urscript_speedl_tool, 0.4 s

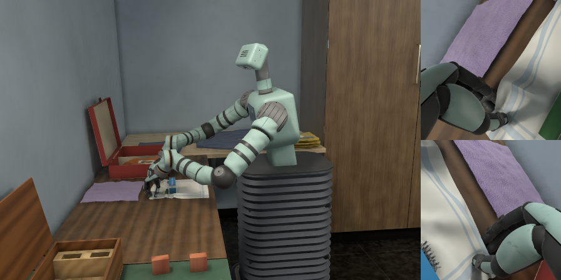R -286 613 1765, 1 100 -1, -92 1 -40, 14, tips 13 25 104, 18 52 105, 3 51 105. L -275 613 1582, -1 100 1, 96 1 -28, 10, tips 12 -27 105, 17 -50 106, 4 -50 105. Base. Camera 625, -1 23 97, 100 3 0

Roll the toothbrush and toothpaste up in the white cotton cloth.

speedl(in_tool([0.001, -0.011, 0.000, 0.00, 0.00, 0.00]), a=5) # right
rq_move(242) # right
set_thumb([0.000, 0.006, 0.000]) # right
set_index([0.000, -0.011, 0.000]) # right
set_middle([0.000, -0.012, 0.000]) # right
speedl(in_tool([0.000, 0.011, -0.001, 0.00, 0.00, 0.00]), a=5) # left
rq_move(255) # left
set_thumb([0.000, -0.010, 0.000]) # left
set_index([0.000, 0.016, -0.002]) # left
set_middle([0.000, 0.014, 0.000]) # left
set_base([0.000, 0.000, 0.000])
